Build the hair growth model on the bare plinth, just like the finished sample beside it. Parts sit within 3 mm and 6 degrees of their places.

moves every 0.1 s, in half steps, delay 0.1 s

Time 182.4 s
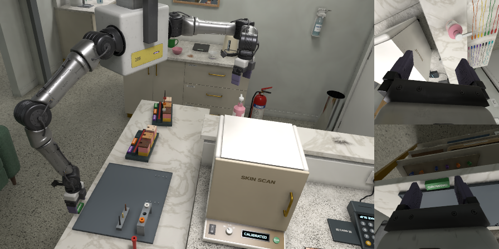C534 R388772481500600500512500599072e367647478 L569640565500600500562500579094e579604646

R501516499
hold
R500502500
R497500500500500500474
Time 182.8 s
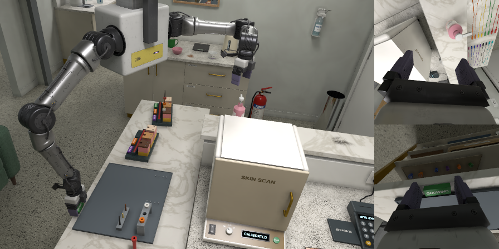C534 R388776481500600500512500599072e369651480 L569640565500600500562500579094e579604646

hold
R500500500
hold
hold
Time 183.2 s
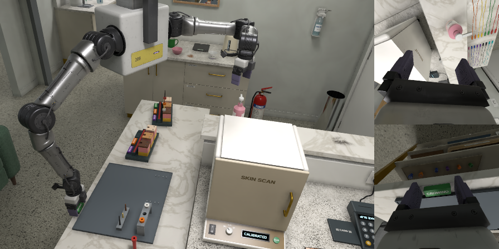C534 R388776481500600500512500599064e369650480 L569640565500600500562500579094e579604646

hold
hold
hold
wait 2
R500488500e501490490
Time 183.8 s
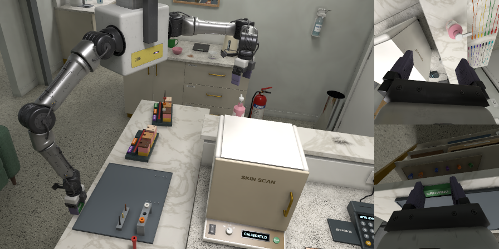C534 R388776481500600500512500599055e369651480 L569640565500600500562500579094e579604646

R501478501e496480487
R504468501499506501500
R510464513500516500500
R520470522500526500500
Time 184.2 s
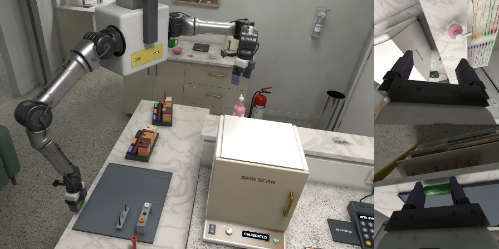C534 R389771482500600499516501599055e367647478 L569640565500600500562500579094e579604645

R530480532500534500500
R536488538500536500500
R536494541500536500500
R536496541501538499500
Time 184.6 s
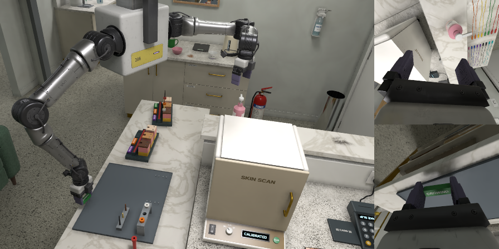C534 R396767489500600499540501592055e364645479 L569640565500600500562500579094e579604645

R536498541501538499500
R537498539500536500500
R537500539500536500500
R536500541500538500500
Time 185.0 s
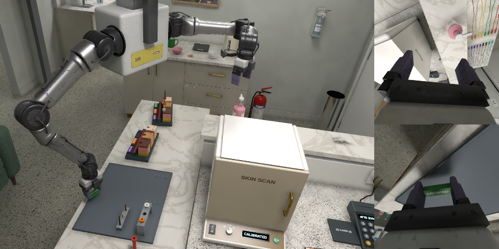C534 R404766498500600500564500576055e363650483 L569640565500600500562500579094e579604645

R534500539500538500500
R534502539500538500500
R537504539500536500500
R536506538500536500500e509532525
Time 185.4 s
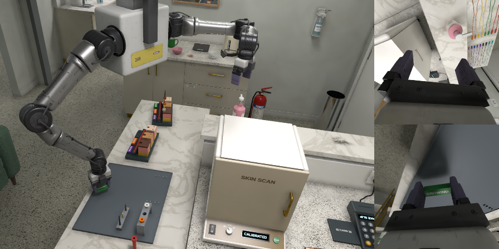C534 R411766507500600500584500555055e363656488 L569640565500600500562500579094e579604645

R536506538500536500500
R531508534500534500500
R526512531500530500500
R520514522500524500500
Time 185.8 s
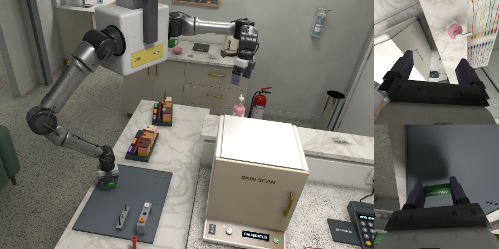C534 R419768515500600500595500530055e365663494 L569640565500600500562500579094e579604645

R516514515500518500500
R507514510500510500500
R501514504
R500508500
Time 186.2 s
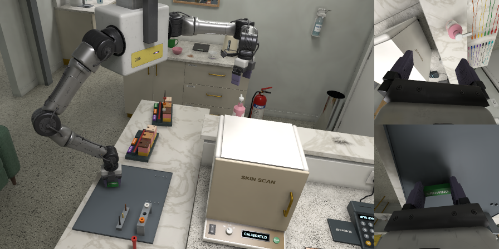C534 R421771518500600500598500519055e366668499 L569640565500600500562500579094e579604645

hold
hold
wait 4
R500506500
R500510500
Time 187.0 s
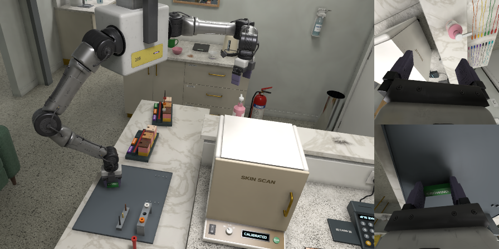C534 R422772518500600500598500520055e366668500 L569640565500600500562500579094e579604646

R500510500
R500510500
hold
R500502500500500500510
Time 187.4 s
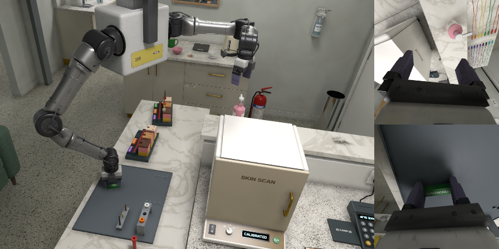C534 R422774518500600500598500520055e367670501 L569640565500600500562500579094e579604645

hold
hold
hold
hold
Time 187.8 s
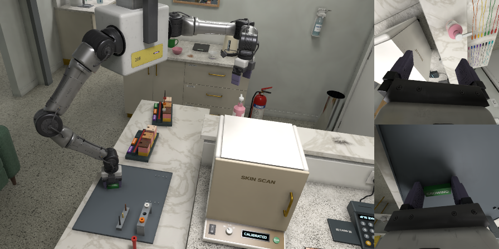C534 R422774518500600500598500520065e367670501 L569640565500600500562500579094e579604645

hold
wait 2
R500490500
R500480500
R499480499500492500500
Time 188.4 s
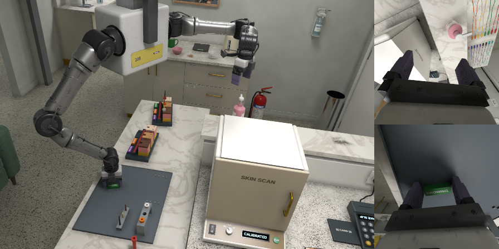C534 R422773518500600500598500520065e367669501 L569640565500600500562500579094e579604645

R501486499500482500500
R501492499500472500500
R501496499500466500500
R501496499500464500500e514492477
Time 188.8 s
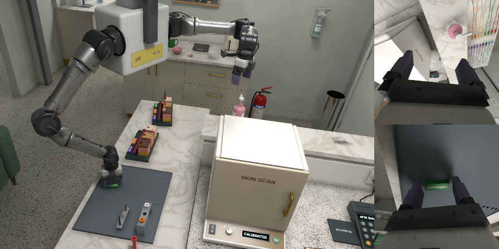C534 R421770518500600500594500535065e366667498 L569640565500600500562500579094e579604646

R503496500500462500500
R501496499500462500500
R500496500500464500469
R500496500500464500500
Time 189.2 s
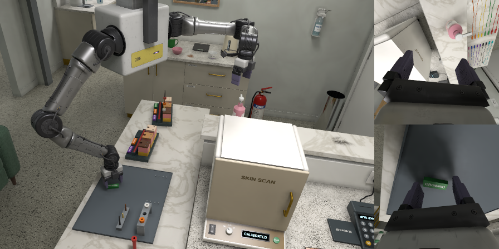C534 R422769518500600500578500563065e369665493 L569640565500600500562500579094e579604645

R503496497500462500500
R501498499500462500500
R501498499500462500500
R501496499501464501500
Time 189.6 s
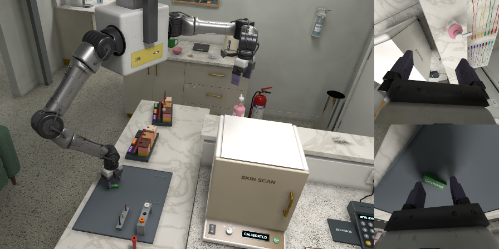C534 R422769517500600499559500581051e371665491 L569640565500600500562500579094e579604645

R503496497500464500500
R501496499500462500500
R501496499500462500500
R501498499500464500500
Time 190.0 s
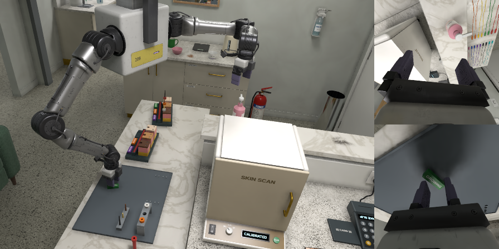C534 R423768517500600500530500595034e374663487 L569640565500600500562500579094e579604645

R501498499500464500500
R501496499500464500500
R503496497500464500500e517492483
R501498499500466500500
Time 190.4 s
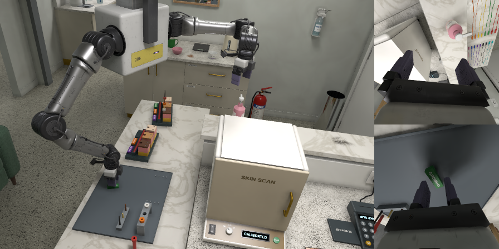C534 R423767517500600500506500600034e375662485 L569640565500600500562500579094e579604645

R503498497500470500500
R500498500500478500500
R500498500500482500500
R500500500500488500500
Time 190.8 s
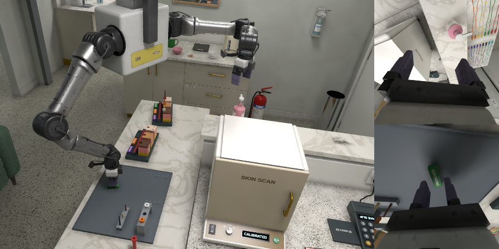C534 R423767516500600500484500599034e378661483 L569640565500600500562500579094e579604645

R501500499500494500500
hold
hold
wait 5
R499506499500498500500
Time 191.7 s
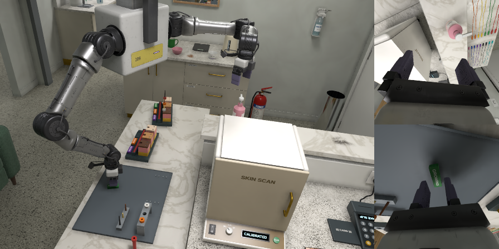C534 R423767516500600500481500598034e378661482 L569640565500600500562500579094e579604646

R499516499
R500526500
R499530501
R499524501
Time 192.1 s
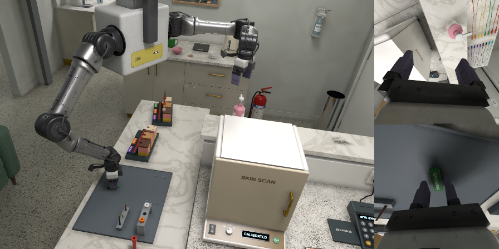C534 R423771516500600500480500598034e379663484 L569640565500600500562500579094e579604646

R500514500
R500506500
R500502500
hold
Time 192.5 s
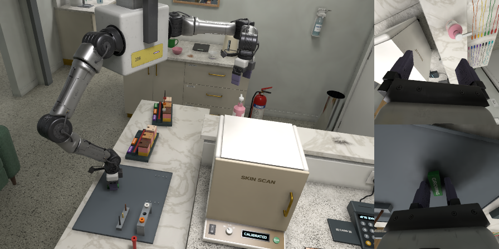C534 R423774516500600500480500598034e380665485 L569640565500600500562500579094e579604646

R501500499500498500477
hold
hold
hold
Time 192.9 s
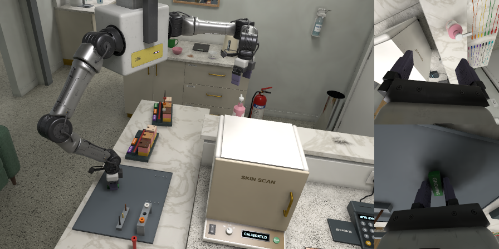C534 R423774516500600500480500598021e381665485 L569640565500600500562500579094e579604646

hold
hold
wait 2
R499490501
R500478506500502500500
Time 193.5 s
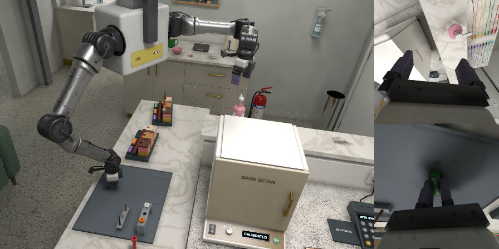C534 R423774516500600500480500598019e381665485 L569640565500600500562500579094e579604646

R503468517501508499500
R506466531501514499500
R508470549501524499500
R509476565503532497500
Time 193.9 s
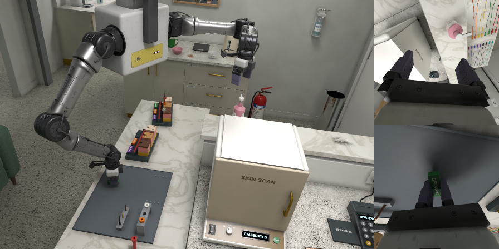C534 R424767520501600500485500599019e378663485 L569640565500600500562500579094e579604646

R511480572501536496500
R511486572501536496500e490526535
R512490573504536496500
R512492571503536497500
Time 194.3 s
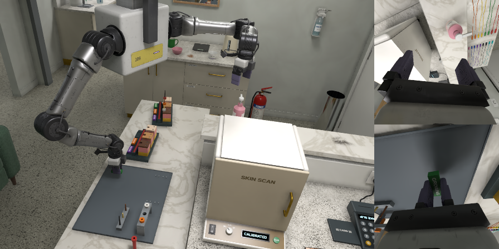C534 R425763535504600501511499599019e375667492 L569640565500600500562500579094e579604646

R511492572501536496500
R511494572501536496500
R511494572503536497500
R512492573501536496500
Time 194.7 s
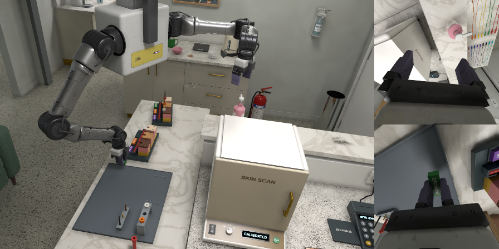C534 R428761550507600501538496592019e372674503 L569640565500600500562500579094e579604646

R512492573501538496500
R509494573503536497500e494524567
R511494572501536496500e495522565
R512494571501536496500
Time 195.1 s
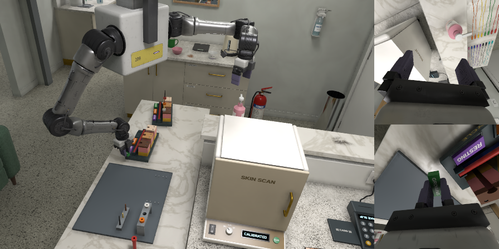C534 R430760567510600501563493578019e370680518 L569640565500600500562500579094e579604646

R511494572503536497500
R511492572503536497500
R511492572501536496500
R511494572501536496500
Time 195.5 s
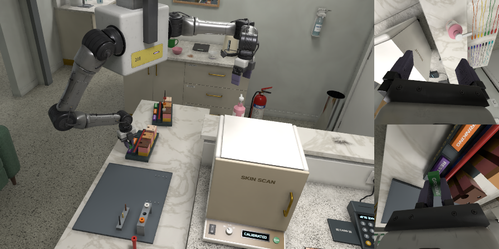C534 R433758583512599499581490557019e368683535 L569640565500600500562500579094e579604645

R511494572501536496500e501502579
R511494572501538496500e505498578
R511496572503536497500
R509498573503536497500
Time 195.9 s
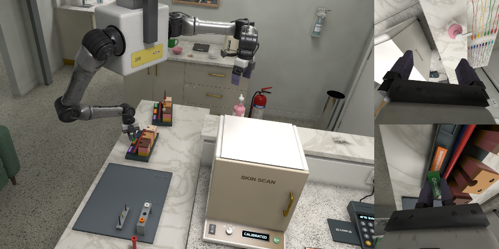C534 R436757601515599496595487528019e368683558 L569640565500600500562500579094e579604645

R509502571501536496500
R511506569501536496500
R509514562503532497500e520494562
R506520551503528497500e525498546
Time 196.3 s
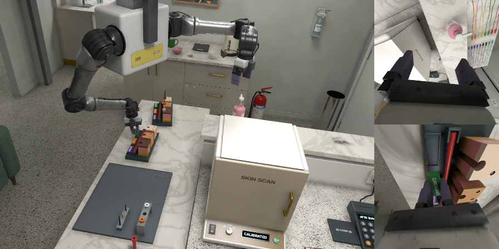C534 R438758614516598493599484505019e370681571 L569640565500600500562500579094e579604646

R505526532503522497500
R503528520501516499500
R503524508
R501516504
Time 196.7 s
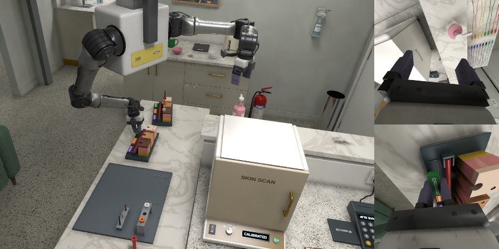C534 R439763623516598492598483487019e375681579 L569640565500600500562500579094e579604645

R499510501
R499502499500500500500
hold
R500500500
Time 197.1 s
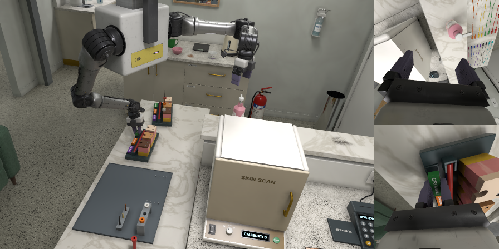C534 R439765623517598492597482486019e376681580 L569640565500600500562500579094e579604645

hold
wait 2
R500504500
R501510501
R501512501
